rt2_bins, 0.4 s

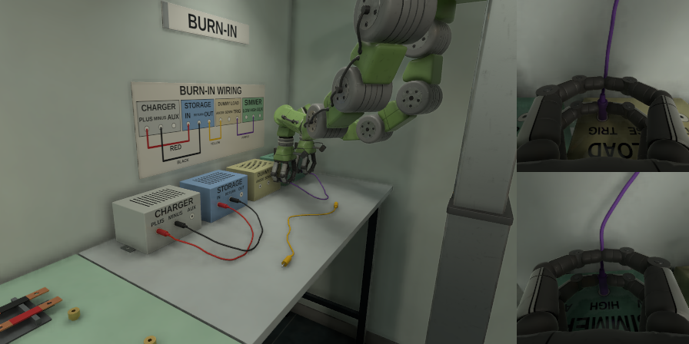R 494 -314 39, 0 0 -100, 4 100 0, 0, tips 18 -7 129, 18 5 130, -18 11 128, -18 -12 129. L 496 -143 40, 0 0 -100, 1 100 0, 0, tips 19 7 130, 18 -5 131, -18 -11 129, -18 11 129. Base. Camera -93 898 397, 55 -80 -25, -82 -57 1

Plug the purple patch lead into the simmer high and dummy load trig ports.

0 126 128 128 128 128 128 255 128 128 128 128 128 128 128 127 128 128 128 128 126 128 129 128 128 128 255 128 128 128 128 128 128 128 128 128 128 128 128 128 128 128
